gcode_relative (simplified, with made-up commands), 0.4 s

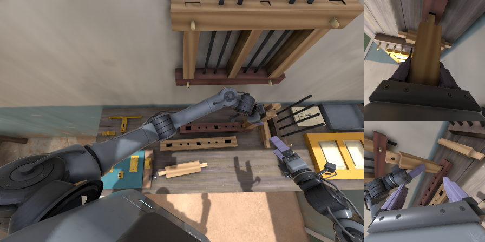R 473 -291 269, 69 50 -53, -8 -67 -74, 94. L 611 -208 206, 36 -61 -71, 86 51 0, 64. Base. Camera 207 26 812, 30 16 -94, 48 -88 0

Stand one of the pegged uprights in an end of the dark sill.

T2 G91 G1 X0.1 Y0.1 Z-11.9 A0.0 B0.0 C0.0 S54.3
